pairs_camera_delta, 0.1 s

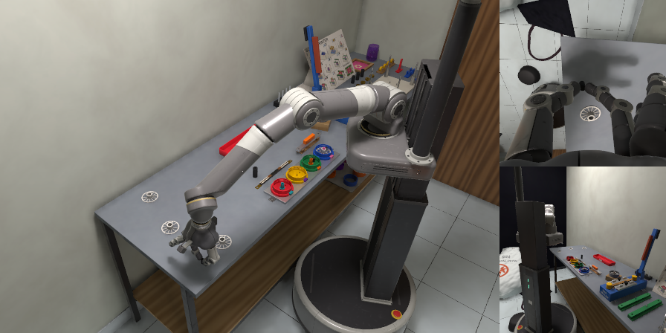R -159 307 1338, -6 75 66, -77 -46 45, 7, tips 0 -16 176, 30 116 165, 0 13 178, -30 117 163. Base. Camera 1949, 0 -78 -62

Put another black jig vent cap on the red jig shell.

position x=+25 y=-32 z=+19 rotation rx=+0.2 ry=+0.2 rz=-0.2 grip=-7 thumb thumb_x=+0 thumb_y=+7 thumb_z=-3 index index_x=+0 index_y=-8 index_z=+5 middle middle_x=+0 middle_y=-10 middle_z=-4 ring ring_x=+0 ring_y=-8 ring_z=+6 | base forward=+0 left=+0 turn_left=+0.0
